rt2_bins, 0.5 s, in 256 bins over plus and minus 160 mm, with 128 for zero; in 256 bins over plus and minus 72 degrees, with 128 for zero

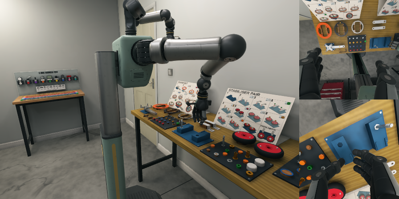R 404 -217 117, 1 9 -100, 20 98 9, 19, tips 0 -19 146, 23 17 146, 0 18 146, -23 17 146. L 431 224 529, 0 0 -100, 0 -100 0, 126, tips 0 76 145, 23 -74 147, 0 -74 147, -23 -74 147. Base. Camera -208 -980 495, 34 91 -24, 93 -36 -3

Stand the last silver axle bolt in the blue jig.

0 162 49 122 127 128 125 214 128 128 128 128 128 128 128 128 128 128 128 128 128 128 128 128 128 128 0 128 128 128 128 128 128 128 128 128 128 128 128 128 128 128
